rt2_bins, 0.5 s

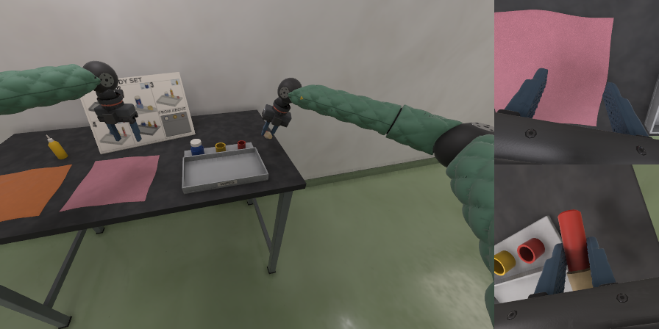R 895 -57 76, 11 33 -94, 1 -94 -33, 25. L 744 463 137, 0 0 -100, 1 -100 0, 66. Base. Camera 149 6 513, 77 3 -64, 3 -100 0

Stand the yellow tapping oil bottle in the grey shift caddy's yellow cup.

0 130 133 132 147 179 83 208 96 217 132 128 128 128 101 128 128 128
